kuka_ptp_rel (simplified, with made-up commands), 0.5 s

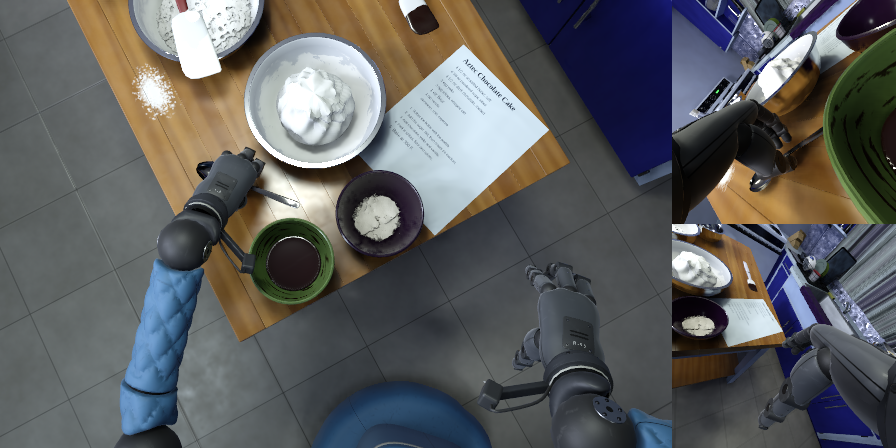R joints 118 1 -90 90 -105 90 -91, 492 90 230, 0 0 -100, 100 0 0, 96, tips 17 -13 122, 29 106 124, 6 107 125, -18 107 121. L joints 32 59 -11 82 62 -54 -12, 592 541 21, 20 8 -98, -97 14 -19, 21, tips 17 -28 124, 25 -66 125, 6 -65 124, -13 -40 67. Torso joints 355. Camera 429 332 976, 14 4 -99, 29 -96 0

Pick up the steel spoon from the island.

L: PTP_REL {A1 -0.31, A2 0.00, A3 0.06, A4 0.12, A5 -0.05, A6 0.19, A7 0.08}
L: GRIP(5.9)
L: SET_thumb({thumb_x -0.1, thumb_y -4.9, thumb_z 0.4})
L: SET_index({index_x -0.5, index_y 6.1, index_z 0.1})
L: SET_middle({middle_x 0.0, middle_y 5.2, middle_z 0.1})
